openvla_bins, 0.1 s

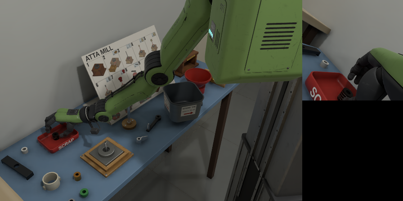R -366 121 1183, -56 64 53, -83 -47 -30, 35, tips 15 22 124, 23 72 125, 6 72 125, -10 40 66. Base. Camera 861, 2 -79 -61

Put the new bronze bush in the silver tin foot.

130 122 122 128 128 127 98 128 128 128 128 128 128 128 128 128 128 128 128 128 128 128
